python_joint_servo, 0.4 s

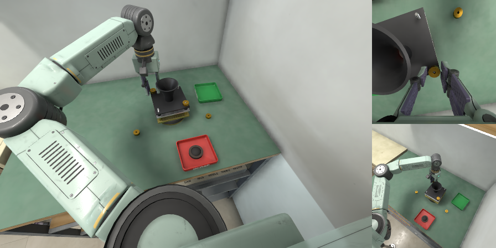R joints -46 102 79 94 77 100 144, 749 -18 118, 0 0 -100, 23 97 0, 31. Torso joints 598. Base. Head -15 52. Camera 229 -20 521, 60 -16 -79, -26 -96 0
arm.servo_j([-0.807, 1.774, 1.384, 1.635, 1.349, 1.740, 2.508])
arm.gripper.move(0.031)
torso.move(0.598)
base.move(0.000, 0.000, 0.000)
head.move(-0.266, 0.905)

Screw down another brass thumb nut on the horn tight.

arm.servo_j([-0.817, 1.835, 1.443, 1.609, 1.263, 1.681, 1.683])
